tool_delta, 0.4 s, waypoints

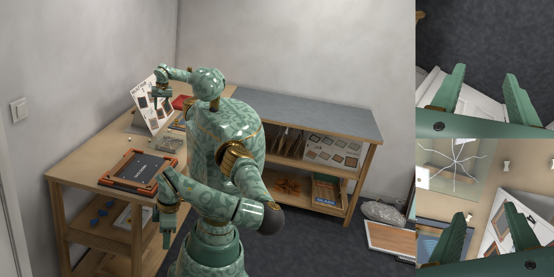R -190 761 1805, -2 100 8, -97 0 -23, 46. L -54 769 804, -1 100 -1, 11 0 -99, 46. Base. Camera 978, 4 46 89, 100 -9 0

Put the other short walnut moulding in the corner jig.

R500500500 L500500500 B489485502
